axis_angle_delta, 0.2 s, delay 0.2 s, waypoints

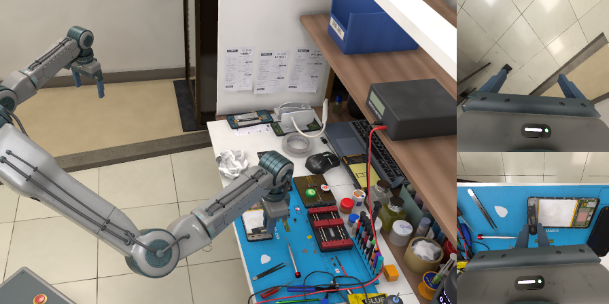R 530 -648 45, 0 -1 -100, 64 77 -1, 17. L 724 239 36, 0 0 -100, 0 100 0, 110. Camera -264 -1018 1040, 64 41 -65, 56 -83 3

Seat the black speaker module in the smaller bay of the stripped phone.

right position: -0.6 0.5 -1.0; rotation: 0.11 -0.05 -0.99 6.4; gripper: 1.3
left position: 0.0 0.0 0.0; rotation: -0.26 -0.96 -0.03 0.1
